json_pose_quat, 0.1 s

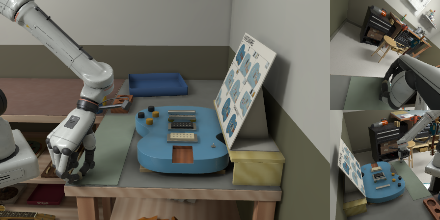R 241 -339 2, 0 0 -100, -91 -41 0, 0, tips 25 51 153, 26 80 156, 9 62 101, -14 57 90, -30 56 81. Base. Camera -5 -1145 512, 52 78 -35, 83 -56 0
{"arm": {"position": [0.241, -0.339, 0.002], "rotation": [0.001, -0.838, 0.545, -0.002], "gripper": 0.000, "thumb": [0.025, 0.051, 0.153], "index": [0.026, 0.080, 0.156], "middle": [0.009, 0.062, 0.101], "ring": [-0.014, 0.057, 0.090], "little": [-0.030, 0.056, 0.081]}, "base": [0.000, 0.000, 0.000]}

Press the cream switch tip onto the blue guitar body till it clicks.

{"arm": {"position": [0.240, -0.339, 0.003], "gripper": 0.001, "thumb": [0.025, 0.060, 0.150], "index": [0.027, 0.071, 0.152], "middle": [0.009, 0.062, 0.096], "ring": [-0.014, 0.057, 0.086], "little": [-0.029, 0.057, 0.078]}}
